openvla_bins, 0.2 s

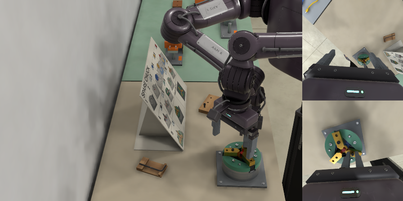R 335 145 1508, 5 79 60, 27 -59 76, 15. L 217 110 1143, 6 79 61, -63 -45 64, 110. Base. Camera 1161, -5 -79 -61

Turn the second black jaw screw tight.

128 128 128 124 67 81 34 128 128 128 128 128 128 255 128 128 128
